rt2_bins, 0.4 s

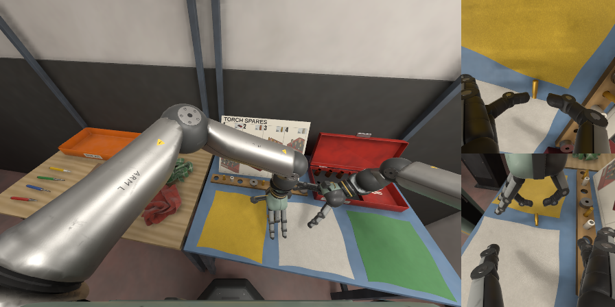R 425 -294 87, -4 74 -67, 99 10 5, 126, tips 0 -76 145, 23 98 134, 0 74 147, -23 101 131. L 418 -166 51, 0 1 -100, 100 10 0, 25, tips 0 22 129, 23 -101 131, 0 -20 130, -23 -101 131. Base. Head 0 45. Camera 136 -4 670, 70 0 -71, 0 -100 0

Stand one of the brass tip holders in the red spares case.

0 128 128 128 128 128 128 0 128 128 128 128 128 128 128 128 128 128 128 128 127 122 120 128 128 128 205 128 128 128 128 128 128 128 128 128 128 128 128 128 128 128 128 128
